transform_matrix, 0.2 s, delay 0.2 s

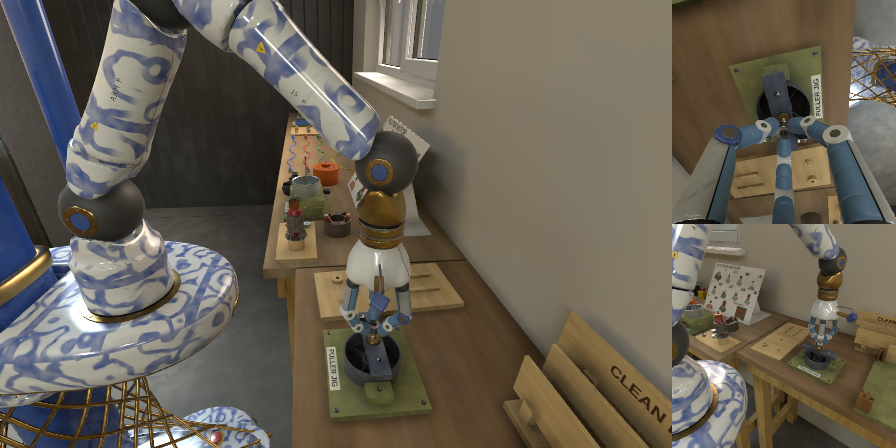R 479 -119 107, 0 0 -100, -78 63 0, 14, tips 0 -15 146, 13 7 146, -14 8 147. Base. Camera 400 -502 479, 5 89 -46, 100 -5 0
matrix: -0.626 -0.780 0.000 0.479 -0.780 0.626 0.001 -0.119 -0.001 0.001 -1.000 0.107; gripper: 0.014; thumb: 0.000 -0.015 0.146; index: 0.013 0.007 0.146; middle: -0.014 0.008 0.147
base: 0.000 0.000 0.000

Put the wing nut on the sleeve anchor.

matrix: -0.626 -0.780 0.016 0.480 -0.779 0.626 0.010 -0.117 -0.018 -0.007 -1.000 0.100; gripper: 0.000; thumb: 0.000 -0.010 0.144; index: 0.006 0.004 0.143; middle: -0.005 0.002 0.142
